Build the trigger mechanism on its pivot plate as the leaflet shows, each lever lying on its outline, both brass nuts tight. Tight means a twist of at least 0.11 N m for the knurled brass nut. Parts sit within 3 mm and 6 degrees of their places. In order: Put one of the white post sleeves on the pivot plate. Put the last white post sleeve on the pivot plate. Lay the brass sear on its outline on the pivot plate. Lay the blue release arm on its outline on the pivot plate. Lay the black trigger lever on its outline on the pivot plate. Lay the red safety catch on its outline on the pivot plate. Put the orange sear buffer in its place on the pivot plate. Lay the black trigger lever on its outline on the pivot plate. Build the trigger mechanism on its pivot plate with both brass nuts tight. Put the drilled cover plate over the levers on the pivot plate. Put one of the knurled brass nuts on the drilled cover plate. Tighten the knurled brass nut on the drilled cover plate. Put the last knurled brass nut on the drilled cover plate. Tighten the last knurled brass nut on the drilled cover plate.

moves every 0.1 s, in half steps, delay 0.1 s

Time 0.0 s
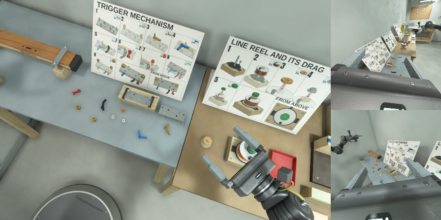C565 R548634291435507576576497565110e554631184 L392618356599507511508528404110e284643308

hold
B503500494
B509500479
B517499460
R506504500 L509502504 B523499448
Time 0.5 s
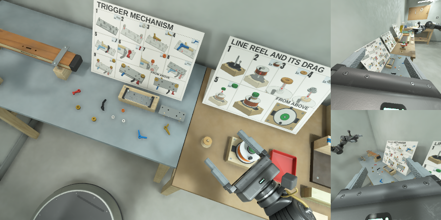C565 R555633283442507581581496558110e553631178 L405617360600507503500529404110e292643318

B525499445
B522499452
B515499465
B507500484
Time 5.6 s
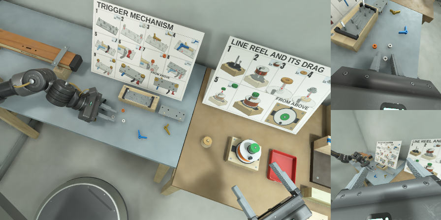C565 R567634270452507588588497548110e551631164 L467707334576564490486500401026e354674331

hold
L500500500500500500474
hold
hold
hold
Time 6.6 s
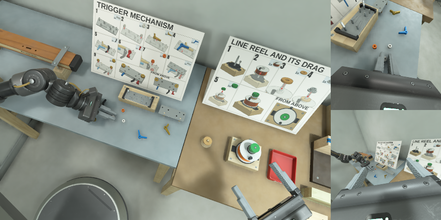C565 R568633270452507588588497548110e551631164 L468705334576564490487500401011e354674331

L512448523500504500500
L524444545500508500500
L534448562499512502500
L541454574499516502500
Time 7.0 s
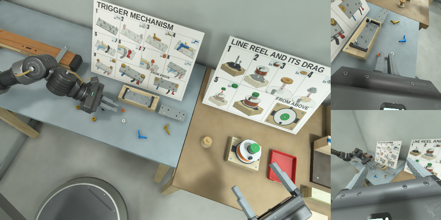C565 R567633270452507588588497548110e551630164 L472694342576564486481500402011e362667341

L542460574500516500500
L538468570500514500500
L532478559500512500500
L522492542500508500500
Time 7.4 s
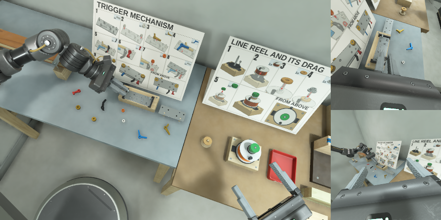C565 R568634271452507588588497548110e551630164 L480688356574564478471500404011e373656351

L512506523
L503514508
L499514502
L498510499
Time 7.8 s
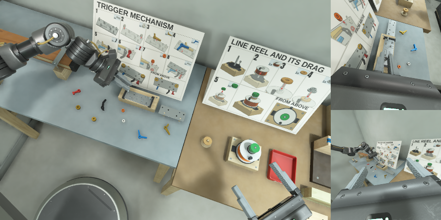C565 R568634270452507588588497548110e551630164 L481690359573564477470500405011e375655352

L500506500
L500504500
hold
hold
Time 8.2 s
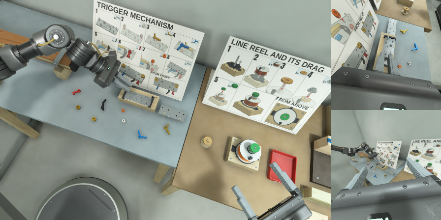C565 R567634270452507588588497548110e551630164 L481691359573564477470500405011e375655351

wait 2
L500502500
L500504500
L500506500
L500506500
hold
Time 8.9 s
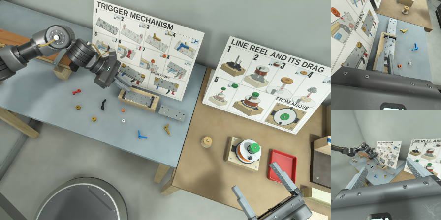C565 R568634270452507588588497548110e551630164 L481692359573564477470500405011e375656351

L498504499
hold
L500502500
L500502500e504506495
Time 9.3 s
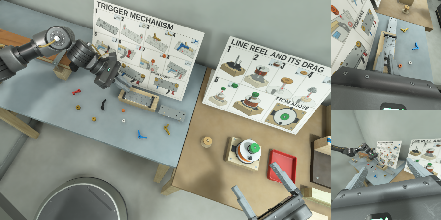C565 R568634270452507588588497548110e551630164 L481692359573564477470500405011e375656351

L500504500
L500506500
L500508500
L500510500
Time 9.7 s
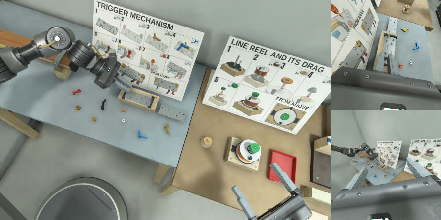C565 R568634270452507588588497548110e551631164 L481693359573564477470500405011e376657350

L498512499
L498512499
L500512500
L500512500
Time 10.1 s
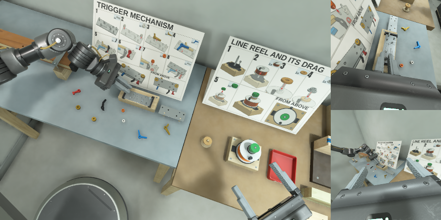C565 R568634270452507588588497548110e551631164 L481696359573564477470500405011e376658350

L500512500
L500508500
hold
hold
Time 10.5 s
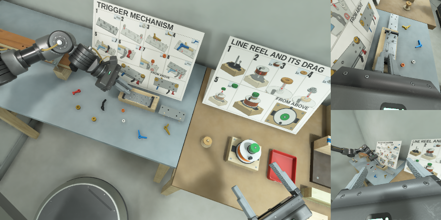C565 R567633270452507588588497548110e551630164 L481697359573564477470500405011e376658349

L500502500500500500515
L500502500500500500504
L500498500
L500486500
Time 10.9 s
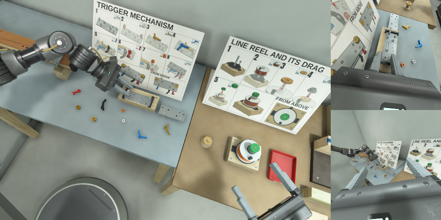C565 R568634271452507588588497548110e551631164 L481697359573564477470500405015e376658349

L498470495
L498452484500498500500
L497458462500494500511
L494482432500488500500
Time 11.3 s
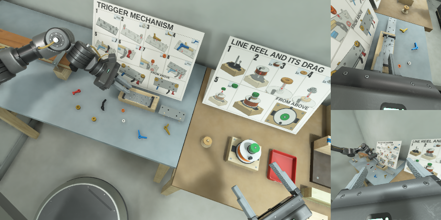C565 R568634271452507588588497548110e551630164 L481690356574564478472500404015e374658350

L490510411500486500500
L489526407500484500500e473560441
L490532415500486500500
L494536428499488497500
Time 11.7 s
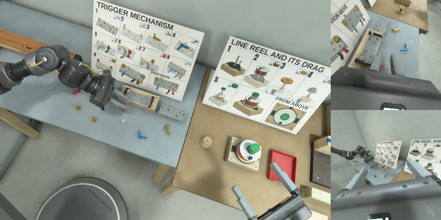C565 R567633270452507588588497548110e551631164 L479695336576564487483500401026e369668339

L496532448499490497500
L496530468500494500500
L499522487
L500518496
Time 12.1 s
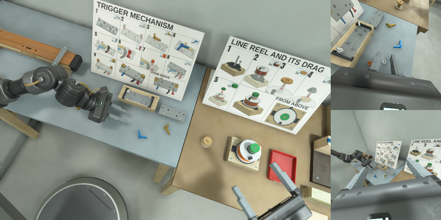C565 R567633270452507588588497548110e551630164 L478700331576564490487500401026e366674332

L500512500
L499508502
L500504500
L500502500
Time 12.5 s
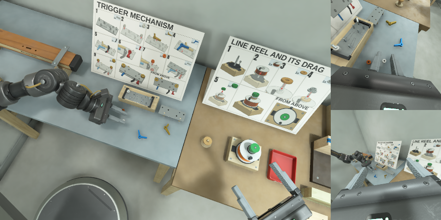C565 R567634270452507588588497548110e551631164 L478702330576564490487500401026e365674332

hold
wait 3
L498504499
L498510499
L498518499
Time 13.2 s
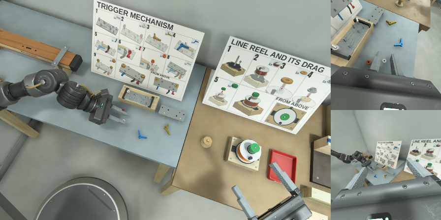C565 R568634270452507588588497548110e551631164 L478703330576564490487500401026e365675331

L500524500
L500522500
L500514500
hold
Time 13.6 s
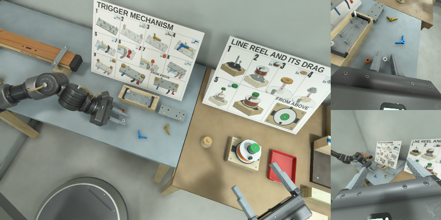C565 R568634270452507588588497548110e551630164 L478707330576564490487500401026e364676329

hold
L499502502
L499502502500500500474
hold
